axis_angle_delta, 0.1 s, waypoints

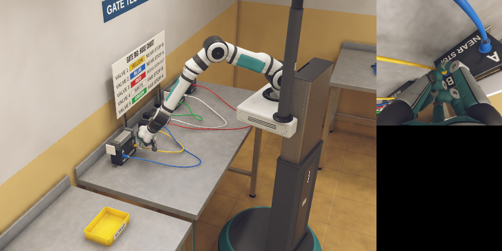R 587 443 909, 57 8 -82, 81 11 57, 25, tips 0 26 105, 11 -8 145, -16 -19 77, 4 -11 123, -7 -5 144. Base. Camera -713 1765 2131, 51 -69 -52, -80 -60 0

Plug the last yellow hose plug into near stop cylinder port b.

position: 1.1 0.4 0.4; rotation: 0.29 -0.96 0.00 3.2; gripper: 3.1; thumb: 0.0 0.3 -0.5; index: -1.9 0.8 -1.3; middle: 0.4 0.2 1.6; ring: 0.9 -0.7 -1.5; little: 1.7 0.7 -1.2
base: 0.0 0.0 0.0
